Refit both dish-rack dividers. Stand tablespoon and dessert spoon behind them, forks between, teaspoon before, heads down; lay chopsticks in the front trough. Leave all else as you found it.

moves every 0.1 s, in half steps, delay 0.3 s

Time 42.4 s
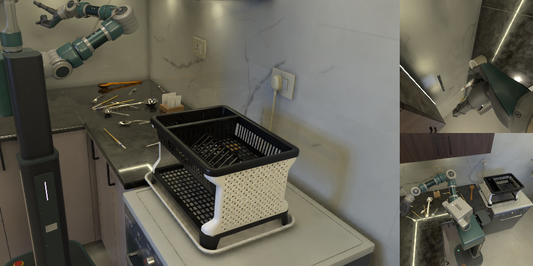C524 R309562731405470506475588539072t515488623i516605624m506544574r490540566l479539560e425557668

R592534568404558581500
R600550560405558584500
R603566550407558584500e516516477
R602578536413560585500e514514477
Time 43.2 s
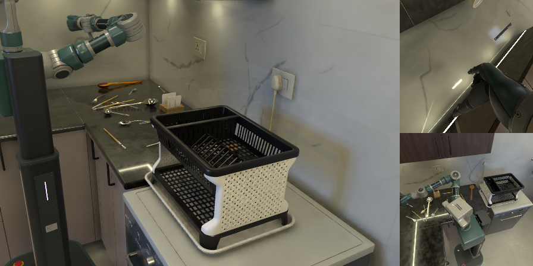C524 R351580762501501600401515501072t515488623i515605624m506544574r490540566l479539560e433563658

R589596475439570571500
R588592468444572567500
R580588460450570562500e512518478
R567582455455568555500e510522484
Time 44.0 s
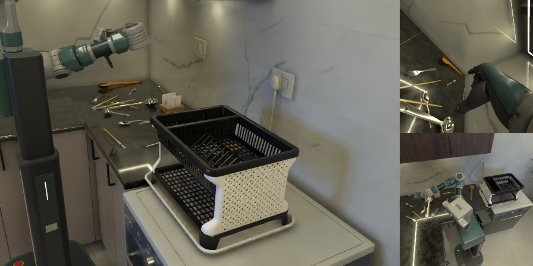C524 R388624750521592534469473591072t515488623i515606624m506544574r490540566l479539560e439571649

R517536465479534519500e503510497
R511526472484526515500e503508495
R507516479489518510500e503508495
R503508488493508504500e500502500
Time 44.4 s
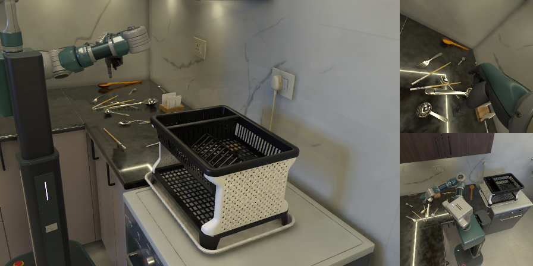C524 R394636739506600508507492599072t515488623i515606624m506544574r490540566l479539560e440574646

R499504496
R496500499500500500500
hold
hold
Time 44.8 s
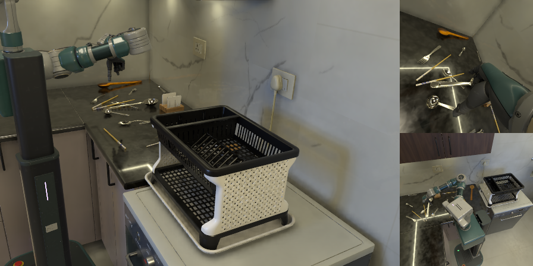C524 R396640735500600500518500598072t515488623i515606624m506544574r490540566l479539560e441575645

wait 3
R497498497
hold
hold
R502500500500504500500
R516504502500516502500t500506501i500495501
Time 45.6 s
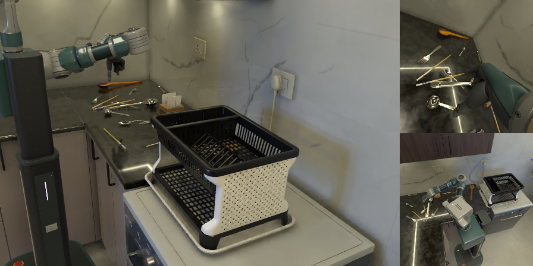C524 R396640735500600500518500598072t515488623i515606624m506544574r490540566l479539560e441575645

R536508505500532502500t500511501i500489501
R554512507501546502500t500511501i500489501
R566516508503558505500t500510500i500488496
R570518509503562505500t500510494i500487487
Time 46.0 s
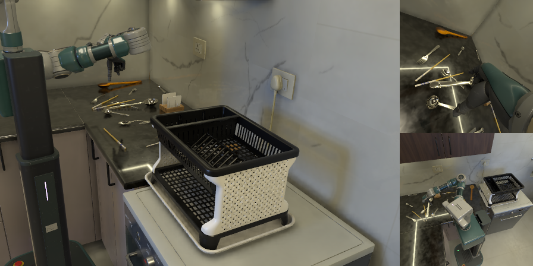C524 R397640735499600500523500597070t515489623i516604624m506544574r490540566l479539560e441575645

R572516510503562503500t500512486i501486483
R572516510503562503500t501512483i501489487
R570516509503562503500t501509487i501490494e502518525
R570516509503562503500t501511494i501492499e501520529
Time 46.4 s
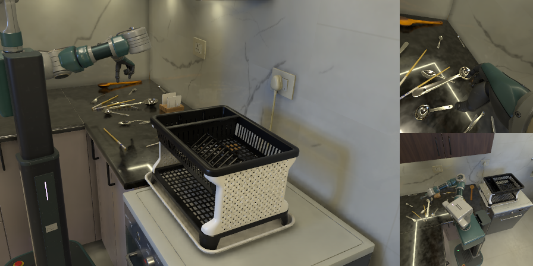C524 R411643738496600502559500581046t515504624i516586620m506544574r490540566l479539560e441574647

R570516509506562501500t499502500i500498499
R570516509504564499500t500509498i501491497m500500498r500500498l500500498
R570516509504562499500t500502499i500498500m501500500r500500499l500499500
R570518509506562500500t501503499m500500501r500500501l500500501
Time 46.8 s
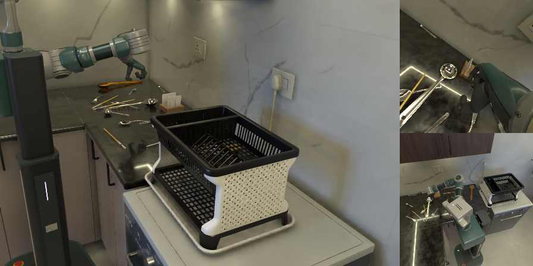C524 R426647740496600507589501546025t517518607i517572608m506544574r490540566l479539560e440577651

R570516509506562500500t501501501m500500501r500500501
R568516509504562499500t501505499i501495498m500500499r500500499l500501499
R570516509504562499500t500501500i500501500m500499500r499500500l501500500
R570516509505562497500m500500501r500500501
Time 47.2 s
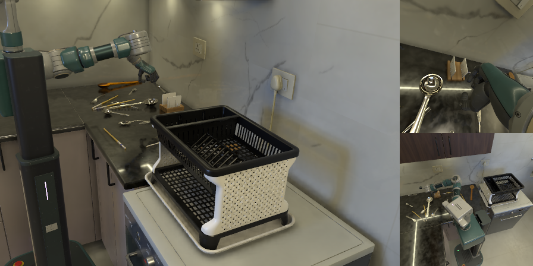C524 R442651743500599512600500501018t517523606i517568607m506544574r490540565l479539559e439580659

R570516509505562497500m500500501r500500501
R569516511505562495500
R567514511503560495500
R556512508503550497500
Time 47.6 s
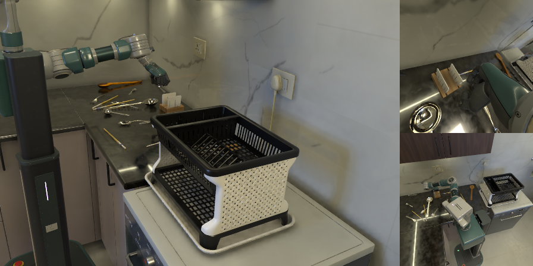C524 R458654746507599514589500455015t517526606i517568607m506543574r490540566l479539560e437586669

R540508504503538497500
R521502499503522497500
R507500498
hold
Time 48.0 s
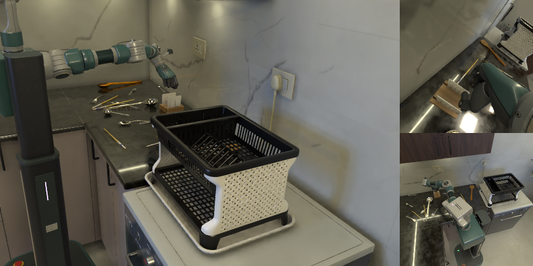C524 R472658748515598512563500422017t517525606i517569607m506543575r490540566l479539560e431595682

hold
hold
hold
R497498495
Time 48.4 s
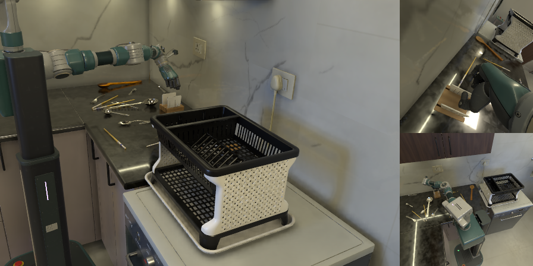C524 R475658749517598512555500416017t517525606i517569607m506543575r490540566l479539560e428598685

hold
hold
R499498496
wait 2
R498520491
R499542487
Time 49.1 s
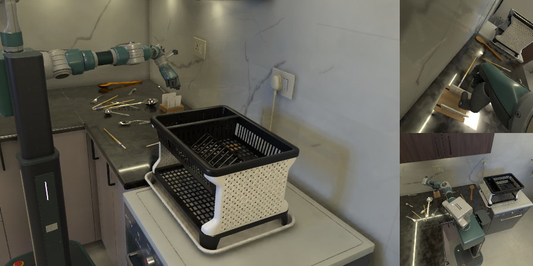C524 R476658749518598512555500416017t517525606i517569607m506543575r490540566l479539560e429597685

R499550487502498499500
R499548489
R500544492
R499538496t500503500i500498500
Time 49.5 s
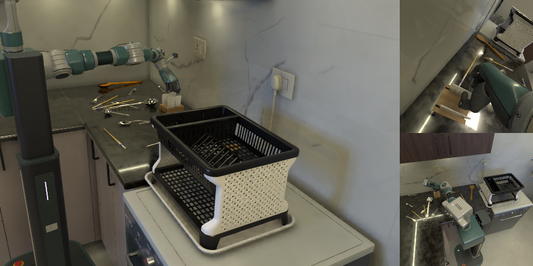C524 R476664747518598512555500417017t517525606i517569607m506543575r490540566l479539560e429597685

R497524497t500505500i500495500
R497508497
Ri501495500
Ri501495500
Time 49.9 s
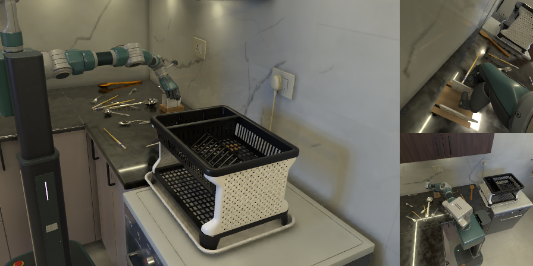C524 R476674747518598513556501417015t517526606i517568607m506543575r490540566l479539560e428599686

Rt500501500
Rt500502500i500495500
Rt500503500i500495500
Rt500504500i500495500
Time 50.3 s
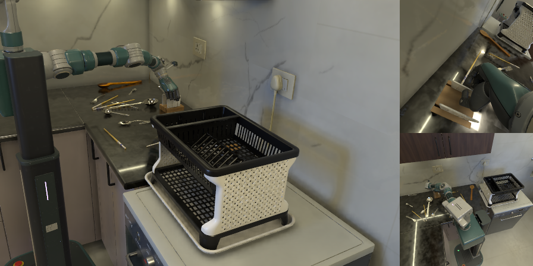C524 R476674747518598513556501417008t517530606i518562608m506543574r490540566l479539560e428599686

Rt501499500i501495500
Ri501495500
Ri501495500
Rt500503499i500499499m500500499r500500499l500500499
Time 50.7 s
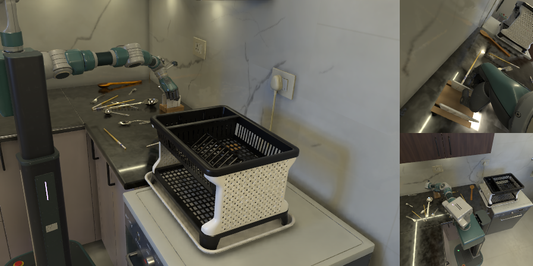C524 R476674747518598513556501417003t517532607i519556608m506543574r490540566l479539560e428599686

Rt500506498i500498498m500500497r500500497l500500498
Rt500506498l500500497
Ri500498499m500500497r500500497
Rt500504499i500498500m500500497r500500497l501500497
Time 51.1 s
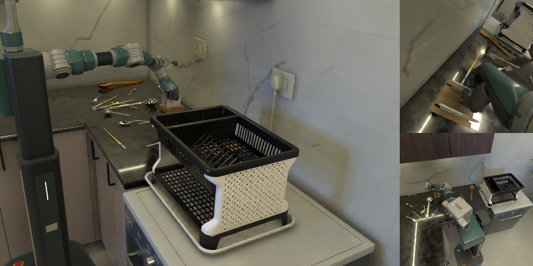C524 R476674747518598513556501417001t518532606i519552607m506543574r490540566l479539559e428599686

Rm500500497
Rt500504499i500498500m500500497r500500497l501501498
Rt500505498m500500497r500500497l500501498
Ri500497499m500500497r500501498
Rm500500497r500501498l500501498
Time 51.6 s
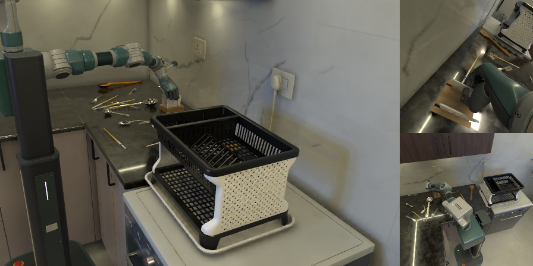C524 R476674747518598513556501417000t518535606i519550607m507544570r490540561l479539555e428599686

Ri501497498
Rm500500498r499501499l500501499
hold
R499488498
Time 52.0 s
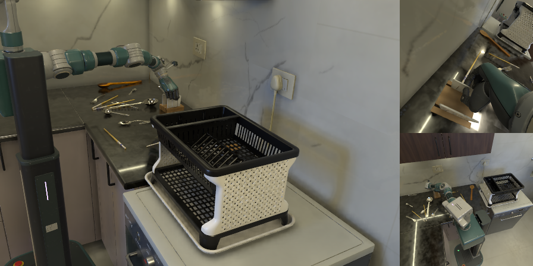C524 R476674747518598513556501417000t517536606i519551607m507544566r490541558l479541553e428599686

R499472498
R499450498
R497434497
R494416500500490500500
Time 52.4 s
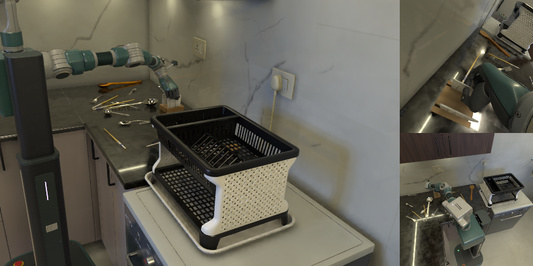C524 R476673747518598513556501417000t517536606i520551607m507544564r490541558l478541552e428599686

R489400503500476498500
R484404508499460498500e521476464
R476424513499448498500
R473442518499442496500
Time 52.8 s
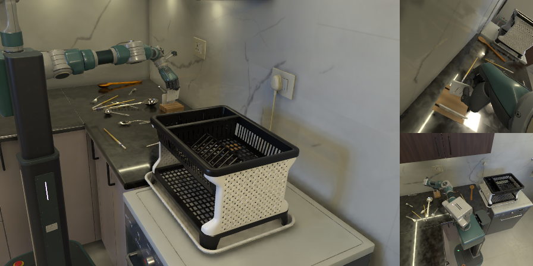C524 R475657748517598514560501420000t517537606i520551607m507544564r490541558l478541552e430595682

R473450518501438496500
R473454518501438496500
R475454518501438496500
R473454518501440496500t501503500i500496498r500501499
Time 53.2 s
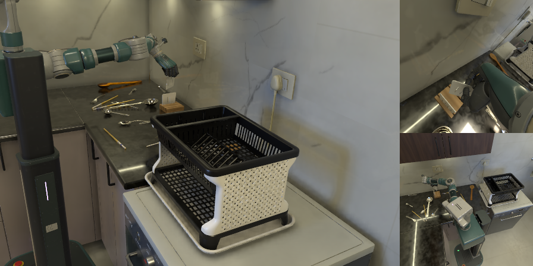C524 R470642751513597519586498448000t517537606i520551607m507544564r490541558l478541552e435588673

R473454518501440496500
R475454518503440497500
R475454518503438497500
R475454518503438497500
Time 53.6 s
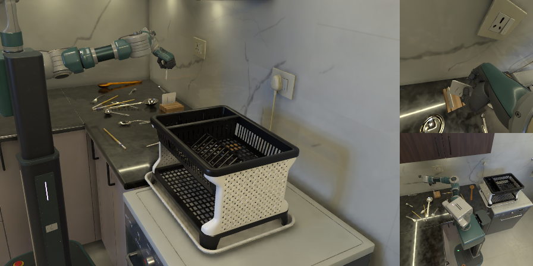C524 R465632756506597523600496492000t517536606i519551607m507544564r490542557l478541552e439583663

R472454520502440499500
R474454520502440499500
R474454520505438497500
R474454520505438497500
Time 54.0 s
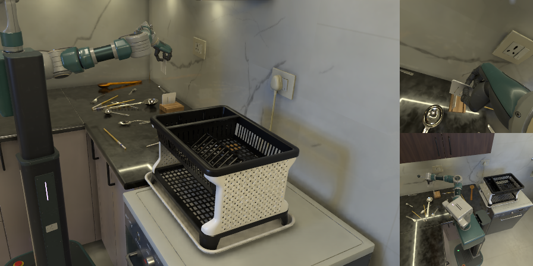C524 R459623760497597525593494537000t517536607i519551607m507544564r490542557l478541552e441580655

R474454520504440499500
R474454520504440499500
R474454520504440499500
R477460517502446499500
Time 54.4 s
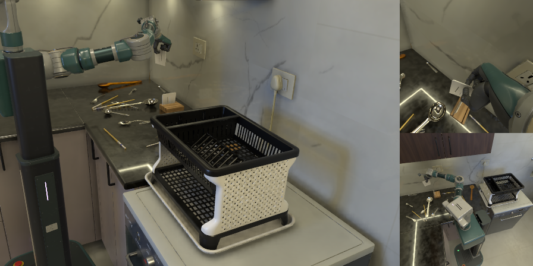C524 R454613765487596523567491573000t517536607i519551607m507544564r490542557l478541552e442582652

R480470514502458499500
R486482507502474499500
hold
R497498497
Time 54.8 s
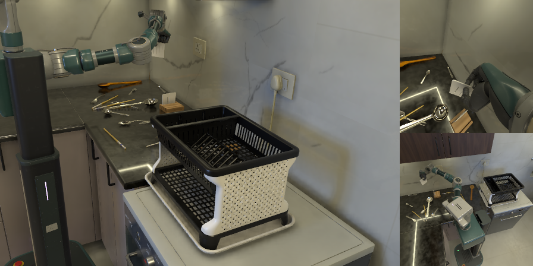C524 R449604769478596518532490594000t517536607i519551607m507544564r490542557l478541552e441587658

hold
hold
hold
hold
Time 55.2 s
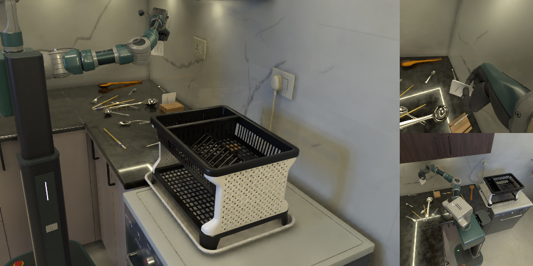C524 R447603770477596517525489596000t517536607i519551607m507544564r490542557l478541552e440588661

R498498501
hold
hold
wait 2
B499501497
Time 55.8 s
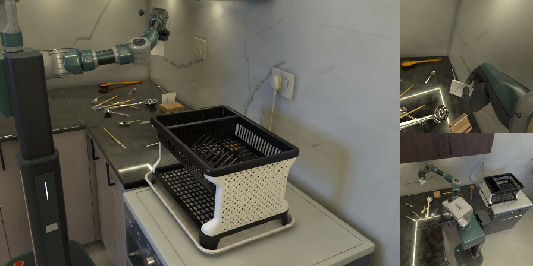C524 R447603770477596517525489596000t517536607i519551607m507544564r490542557l478541552e440588661

B496503489
B493505478
B490508467
B487511457
B484514449
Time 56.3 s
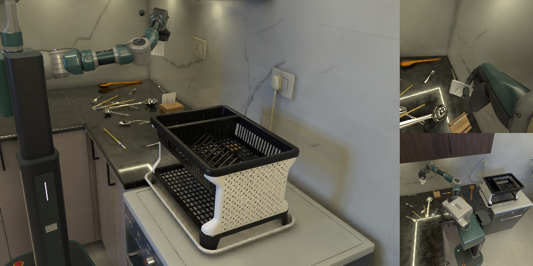C524 R449603769477596517526489596000t517536607i519551607m507544564r490542557l478541552e441588659

R497498495 B482515442
B481517435
B480519429
B478520424
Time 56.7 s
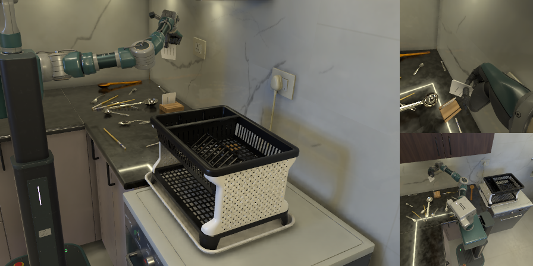C524 R469603747480596520538489592000t517536607i519551607m507544564r490542557l478541552e447588639

B477521421
B476521420
B477521420
B477521421
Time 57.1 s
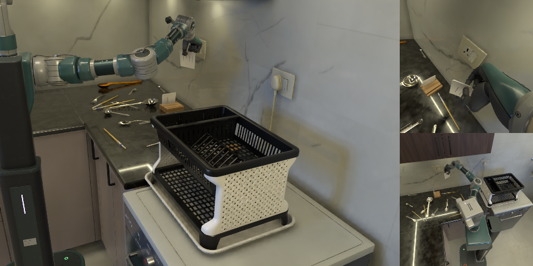C524 R495603704484596524556489582000t517536607i519551607m507544564r490542557l478541552e452588604

B478521423
B478520427
B480518432
B482516438
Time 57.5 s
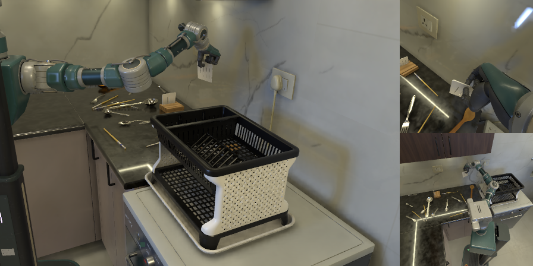C524 R515603649490596527574489566000t517536607i519551607m507544564r490542557l478541552e449588562

B484514445
B486512454
B489509463
B492506473
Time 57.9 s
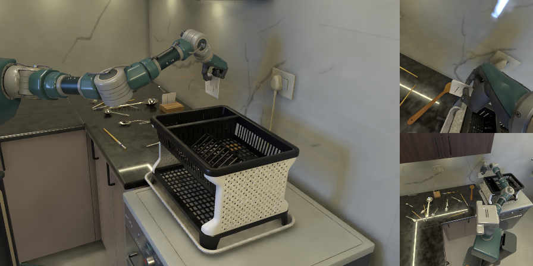C524 R520603599496596529586489550000t517536607i519551607m507544564r490542557l478541552e438588528

B495504483
hold
hold
hold
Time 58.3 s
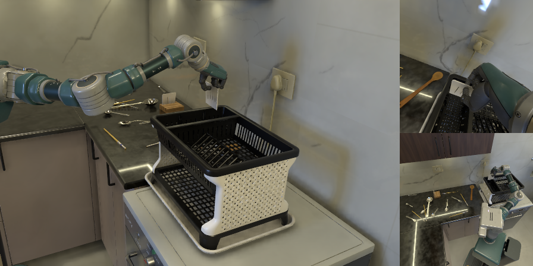C524 R518603571499596529591489539000t517536607i519551607m507544564r490542557l478541552e429588510

hold
hold
hold
R496502501
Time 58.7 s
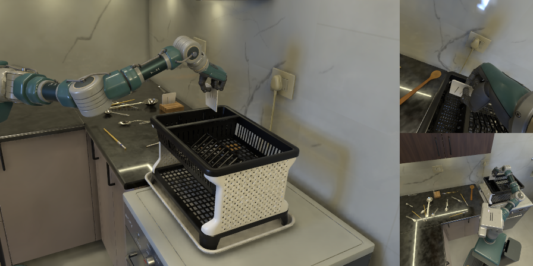C524 R519603569500596529592489538000t517536607i519551607m507544564r490542557l478541552e428588509

R497506503
R499508506500498502500
R499510506
R499510506
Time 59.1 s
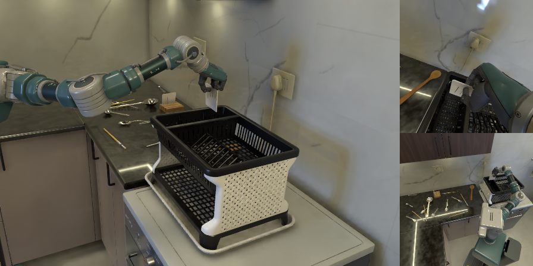C524 R518603569500596529592489538000t517536607i519551607m507544564r490542557l478541552e427588509

R499508504501500502500
R497508503
R497510505500498502500
R499510506
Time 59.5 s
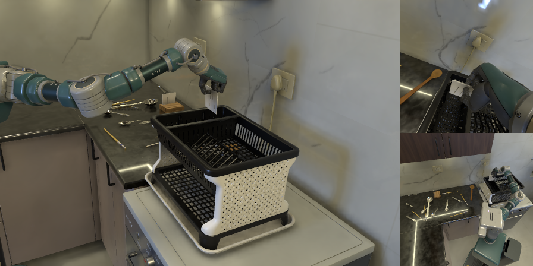C524 R519605570498596528592490539000t517536607i519551607m507544564r490542557l478541552e428589509

R499510506
R497508503
R498506501
R498506500
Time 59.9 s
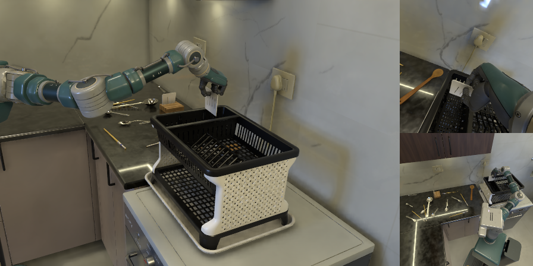C524 R519608571497596529591491540000t517536607i519551607m507544564r490542557l478541552e428590510

R498508501
R496508501
R496506501
R498504500
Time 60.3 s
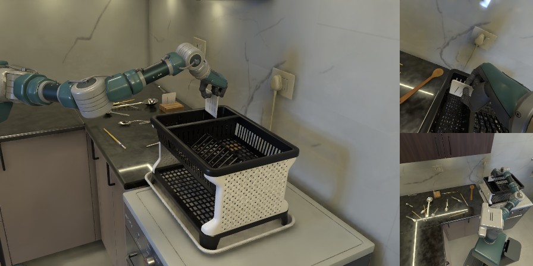C524 R519609571497596529591491540000t517536607i519551607m507544564r490542557l478541552e428590510

R500502502
R500502502
hold
R496502499
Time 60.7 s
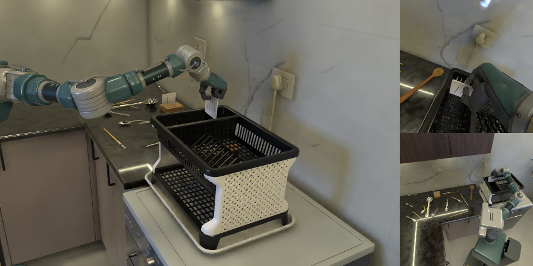C524 R519611571497596529591491540000t517536607i519551607m507544564r490542557l478541552e428590509

R492502498
R490502498
R494502499
R498506501501500502500
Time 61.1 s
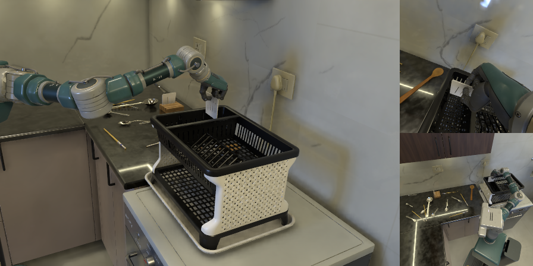C524 R519612571497596529591491540000t518536607i519551607m507544564r490542557l478541552e428590509

R501508502
R500498500500500500500
hold
R498498501t500503499i501495497
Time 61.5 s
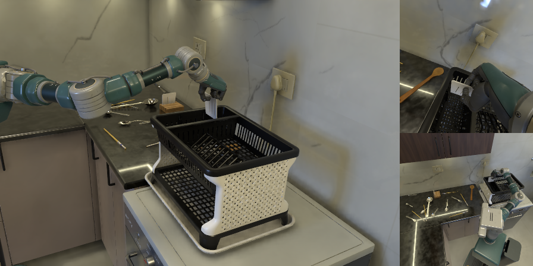C524 R518612571496596529591492540000t518536607i519550607m507544564r490542557l478541552e428590509

hold
hold
hold
R498488501
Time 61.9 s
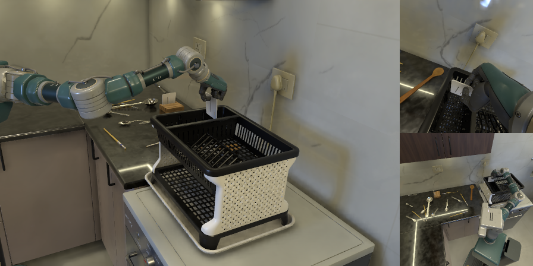C524 R519612571496596529591492540000t518536607i519550607m507544564r490542557l478541552e428590509

R498478501
R498482501
hold
hold
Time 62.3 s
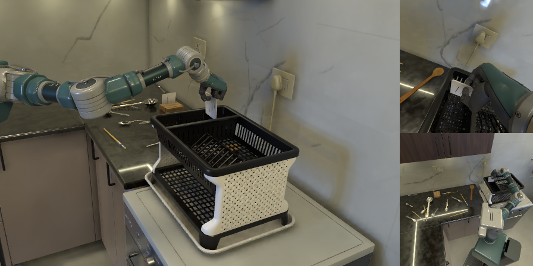C524 R519611571496596529591492540000t518536607i519550607m507544564r490542557l478541552e428590509

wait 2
R497500503501498502500
R501500504503492505500
R503502505505492505500
R501506504
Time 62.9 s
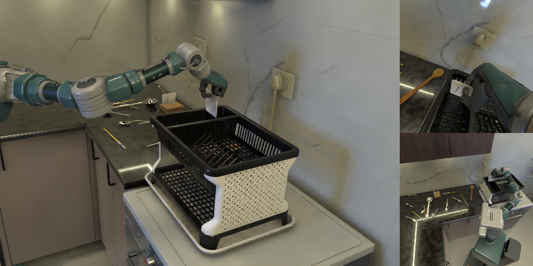C524 R519609571496596529591492540000t518536607i519550607m507544564r490542557l478541552e428590510

R498508501
R496506501
R496504499
R500504502
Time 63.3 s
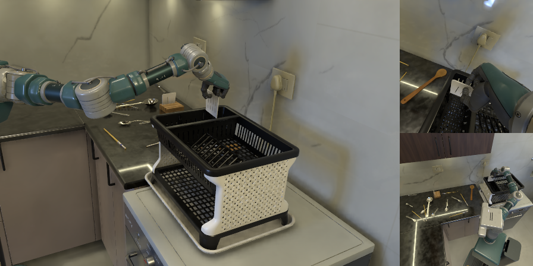C524 R520610572492595531590494543000t518536607i519550607m507544564r490542557l478541552e430591512

hold
R500502502
R496502501
R490502498
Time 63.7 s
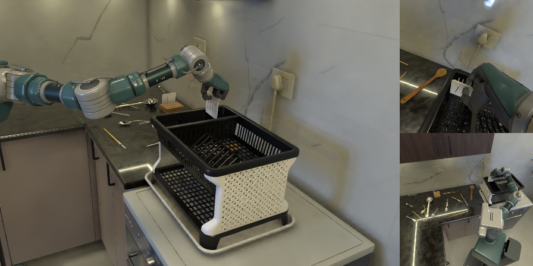C524 R520611572492595531590494543000t518536607i519550607m507544564r490542557l478541552e430591512

R490502498
R494502499
R498506500
R500508502
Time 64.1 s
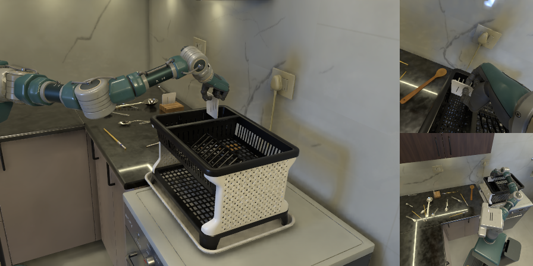C524 R519612572492595531590494543000t518536607i519550607m507544564r490542557l478541552e430591512

R498498501
R500496500
hold
hold
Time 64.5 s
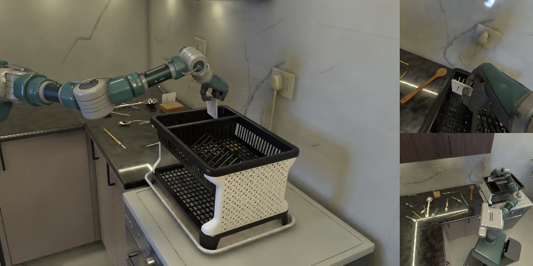C524 R519612572492595531590493543000t518536607i519550607m507544564r490542557l478541552e429591511

hold
hold
R498488501
R498478501
R496482501
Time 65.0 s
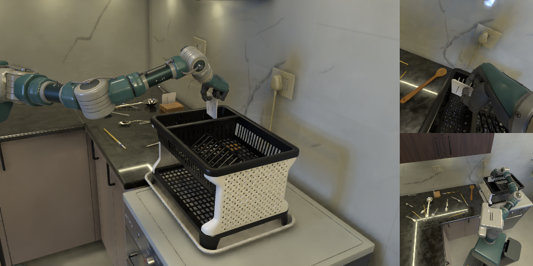C524 R519612572492595531590494543000t518536607i519550607m507544564r490542557l478541552e430591512

R496492501
hold
hold
hold
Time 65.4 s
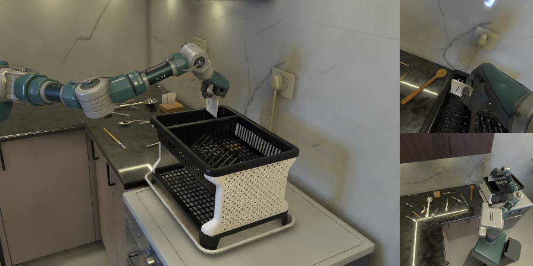C524 R519609572492595531590494543000t518536607i519550607m507544564r490542557l478541552e430591512

R496500499500496502500
R493500496501492502500
R493504496502492500500
R494506499
R496506499500500500500
